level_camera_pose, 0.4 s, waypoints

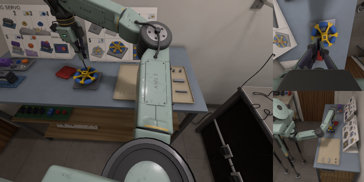R -265 340 483, 0 100 0, -22 0 -98, 4. Base. Camera 488, 0 79 62, 100 0 0
R434585371500600500478500402004 B500500500

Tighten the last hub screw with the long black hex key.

R433585372500600500568500426000 B499499500
